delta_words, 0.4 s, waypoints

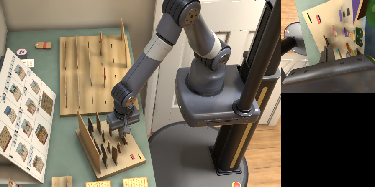R 5 1223 899, 0 100 0, -90 0 -44, 2. Base. Camera 1283, 4 74 67, 100 -6 0

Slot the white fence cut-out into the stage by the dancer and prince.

R left 1 down 5 ccw 1 open 2 B500500500
